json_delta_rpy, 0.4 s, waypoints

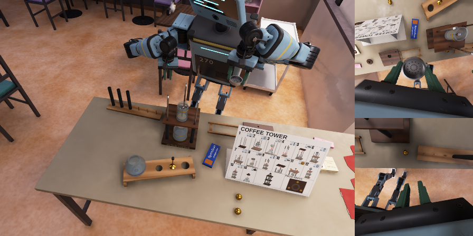R 376 -201 260, 0 -1 -100, 49 -87 0, 21. L 468 184 446, 1 1 -100, -16 -99 -1, 58. Base. Camera 1260 225 993, -62 -24 -74, -41 91 5

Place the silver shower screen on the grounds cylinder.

{"right": {"position": {"x": -0.1, "y": -0.1, "z": 0.0}, "rotation": {"roll": 0.1, "pitch": 0.0, "yaw": 0.0}}, "left": {"position": {"x": 25.2, "y": -153.5, "z": 49.2}, "rotation": {"roll": -0.2, "pitch": 0.3, "yaw": 1.5}, "grip": 0.47}}
